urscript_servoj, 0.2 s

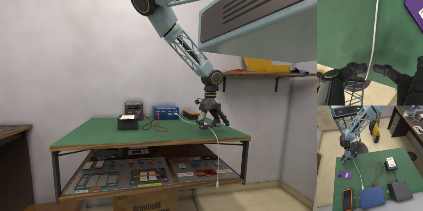R joints -32 75 -50 127 -71 -47 165, 528 -128 851, 7 -4 -100, 11 -99 5, 13, tips 0 -19 158, 30 125 157, 0 17 160, -30 125 157. Torso joints 696. Camera -81 423 1076, 92 -38 -12, -38 -92 1
servoj([-0.5520, 1.3122, -0.8671, 2.2156, -1.2406, -0.8239, 2.8746])
rq_move(233)
set_thumb([0.000, -0.019, 0.158])
set_index([0.030, 0.125, 0.157])
set_middle([0.000, 0.017, 0.160])
set_ring([-0.030, 0.125, 0.157])
set_torso([0.696])

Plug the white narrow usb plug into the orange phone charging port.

servoj([-0.5577, 1.2914, -0.8814, 2.1881, -1.3259, -0.8048, 2.9780])
set_index([0.030, 0.124, 0.157])
set_torso([0.694])
